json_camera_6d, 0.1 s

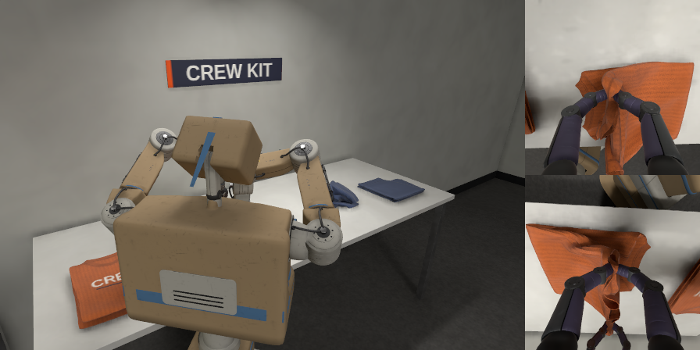R -87 238 1225, -8 87 49, -83 21 -51, 0, tips 0 -5 146, 0 12 145. L -193 176 1377, -9 86 50, 84 -21 51, 1, tips 0 5 146, 0 -12 145. Base. Camera 1633, 1 -93 -37
{"right": {"position": [-0.087, 0.238, 1.225], "rotation": [0.546, 0.447, -0.708, -0.833, 0.206, -0.513], "gripper": 0.000, "thumb": [0.000, -0.005, 0.146], "index": [0.000, 0.012, 0.145]}, "left": {"position": [-0.193, 0.176, 1.377], "rotation": [-0.541, -0.467, 0.699, 0.836, -0.206, 0.509], "gripper": 0.001, "thumb": [0.000, 0.005, 0.146], "index": [0.000, -0.012, 0.145]}, "base": [0.000, 0.000, 0.000]}

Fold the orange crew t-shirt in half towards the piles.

{"right": {"position": [-0.099, 0.259, 1.228], "rotation": [0.547, 0.431, -0.718, -0.834, 0.201, -0.514], "gripper": 0.000, "thumb": [0.000, 0.022, 0.128], "index": [0.000, -0.027, 0.121]}, "left": {"position": [-0.205, 0.197, 1.380], "rotation": [-0.542, -0.457, 0.705, 0.835, -0.205, 0.510], "gripper": 0.000, "thumb": [0.000, -0.022, 0.128], "index": [0.000, 0.026, 0.121]}, "base": [0.000, 0.000, 0.000]}
